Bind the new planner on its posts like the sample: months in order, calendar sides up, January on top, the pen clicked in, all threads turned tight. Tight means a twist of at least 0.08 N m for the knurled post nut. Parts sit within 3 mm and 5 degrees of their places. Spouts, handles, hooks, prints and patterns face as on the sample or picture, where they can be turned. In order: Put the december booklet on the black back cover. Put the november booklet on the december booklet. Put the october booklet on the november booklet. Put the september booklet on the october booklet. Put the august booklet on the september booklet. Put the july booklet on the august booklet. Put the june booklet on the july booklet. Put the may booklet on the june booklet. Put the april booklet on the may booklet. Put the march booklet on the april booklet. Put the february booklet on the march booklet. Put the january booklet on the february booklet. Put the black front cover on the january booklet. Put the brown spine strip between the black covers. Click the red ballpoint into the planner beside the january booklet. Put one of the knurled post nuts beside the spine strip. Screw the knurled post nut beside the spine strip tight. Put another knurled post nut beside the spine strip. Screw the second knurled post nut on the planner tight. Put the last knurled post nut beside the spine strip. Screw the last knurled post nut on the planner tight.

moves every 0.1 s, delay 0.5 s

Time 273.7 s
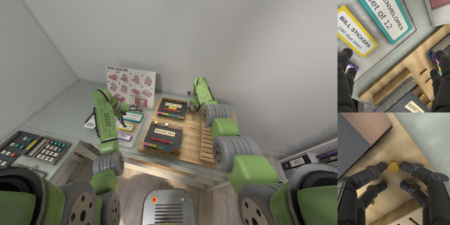C550 R549670399500600500580500561019t519482647i518517646m482517646r482482646e548591323 L437648365528593525571463560126t518574647i518426647m482426647r482574647e439621282

Rt500509496i500487495m500490496r500510496
Rt500510496i500487495m500492496r500508497
Ri500487495m500495498
hold
hold
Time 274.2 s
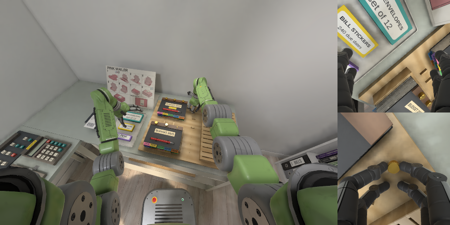C550 R549670399500600500580500561016t519484646i518516646m482512645r482487645e548591323 L437648365528593525571463560126t518574647i518426647m482426647r482574647e439621282

R501498497 L501498499
R501493497e500495499 L501492499e500493502
R500484497t500507498i500489497m500498500r500502500e500486500 L500484499e500485501
R500476497t500505499i500494498m500502501r500498501e500478500 L500477498e500478502
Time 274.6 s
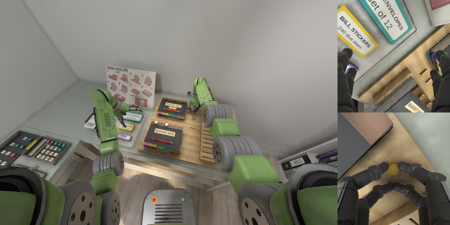C550 R549670399500600500580500561013t519485646i518514646m482506643r482493643e548591323 L437648365528593525571463560126t518574647i518426647m482426647r482574647e439621282

R500471497t500504499i500495498m500503501r500497501e500474500 L500473498e500475502
R500469497e500474500 L500471498e499473503
R500471497i500494498e500474501 L500472499e499474503
R500476497e500474501 L500476499e500476502
R500476497e500474501 L501476499e500476502
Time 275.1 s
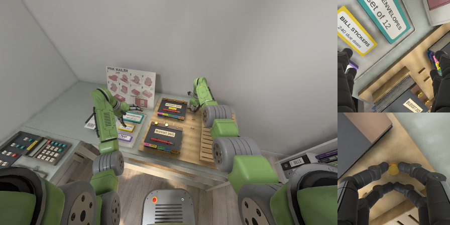C550 R549670398500600500580500560013t519485646i518514646m482506644r482492644e548590322 L437647365528593525571463560126t518574647i518426647m482426647r482574647e438619281

R500476498e500475501 L501477499e500477502
R500477498e500477501 L500477499e500478502
R501480497e500478502 L500480499e500480502
R501485497e500478502 L500486499e500483500
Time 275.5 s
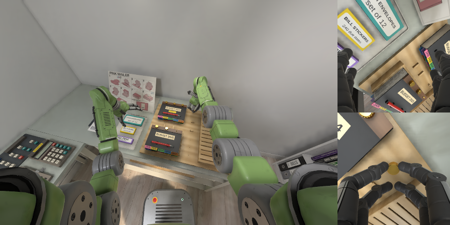C550 R549668398500600500580500561014t519485646i518515646m482508644r482490644e548590322 L437646365528593525571463560126t518574647i518426647m482426647r482574647e438619282

Re500485502 L500493499
hold
hold
hold
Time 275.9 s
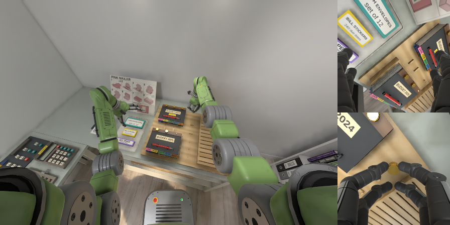C550 R549668399500600500580500561014t519485646i518515646m482509644r482490644e548590322 L437645365528593525571463560126t518574647i518426647m482426647r482574647e438619282

hold
R495498489500498500500 L501499498
R489498478500497500500
R484499467500496500500i500493498r500501500
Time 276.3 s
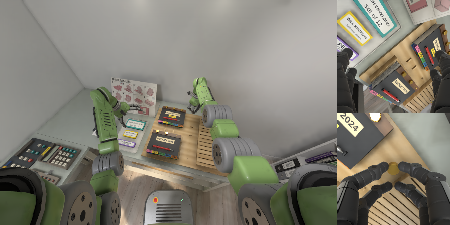C550 R549670398500600500580500561014t519485646i518515646m482509644r482490644e548591322 L437647365528593525571463560126t518574647i518426647m482426647r482574647e439620282

R480498460500494500500t500505498i500492497m500498499r500502499
R476498454500493500500t500506498i500490497m500497499r500503499
R473498451500493500500t500507497i500489496m500496498r500504498
R473499450499493500500t500508497i500488495m500495498r500504498 L500499499
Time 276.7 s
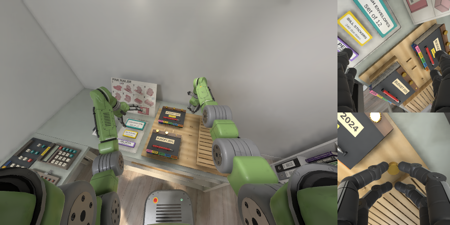C550 R548669397500600500579500561014t519485646i518515646m482509644r482490644e548593321 L437647365528593524571463560126t518574647i518426647m482426647r482574647e439620281

R473499450499492500500t500509496i500487495m500495498r500505498
R473499450499492500500
R473499450499493500500t500510496e495495460 Le500501501
R475499454499493500500t500508497e497495464 Le500502501
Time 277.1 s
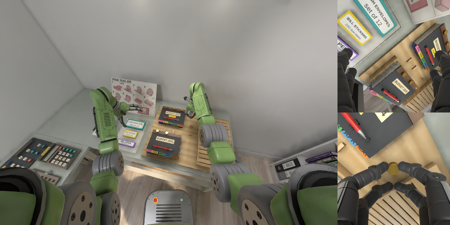C550 R539669380500600501573499568013t519485646i518514646m482507644r482492644e544609299 L437647365528593524571463560126t518574647i518426647m482426647r482574647e439620282

R478500459499494500500t500494503i500508503m500508503r500494503
R484503468499495500500
R492502483m500507503r500494503
R498501495i500504502
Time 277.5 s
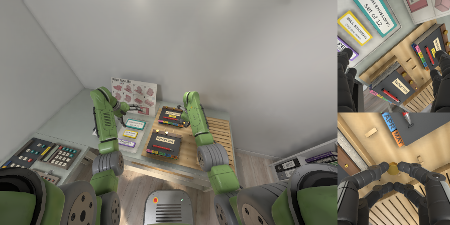C550 R528669360500600502565498576001t519491644i518507644m482506643r482493643e541612281 L437647365528593524571463560126t518574647i518426647m482426647r482574647e439620282

hold
R501499499500500500500
hold
hold
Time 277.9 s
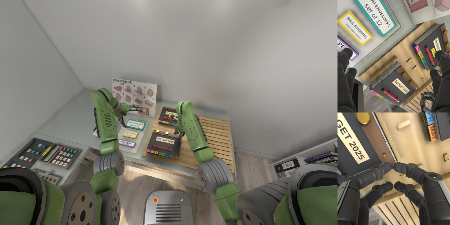C550 R519670345501600501559498581008t519487646i518511645m482511645r482488645e541614270 L437648366528593525571463560126t518574647i518426647m482426647r482574647e439622283

R501499499500501500500t500499500i500501500m500501500r500499500
R507500498500507500500t500494500i500506500m500507500r500493500
R514501497500515500500t500492500i500508500m500509500r500492500
R521503495500523501500r500493500
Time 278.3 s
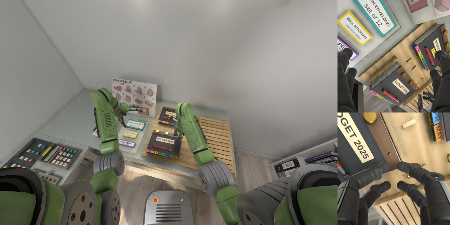C550 R519670345501600501559499581012t519486646i518514647m482513646r482487646e541614270 L437648365528593524571463560126t518574647i518426647m482426647r482574647e439622282

R526503495500528501500
R529504493499533500500
R529506493499536500500
R522515495500535500500
